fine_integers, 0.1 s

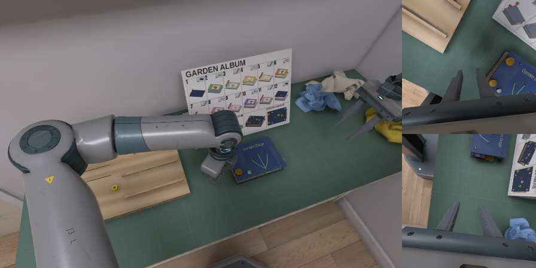R 470 -464 939, 0 26 -97, 100 0 0, 50. L 475 -3 876, 0 -1 -100, 65 -76 1, 34. Base. Camera 223 143 1522, 54 -19 -82, -32 -95 1
46950,-46434,93923,-20805,-20828,-2721,4983,47465,-336,87591,29424,10771,-13,3364,0,0,0

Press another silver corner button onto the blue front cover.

46918,-46510,93896,-20811,-20828,-2711,4983,47915,7991,87409,29510,10788,-57,3364,-5,-6,-2
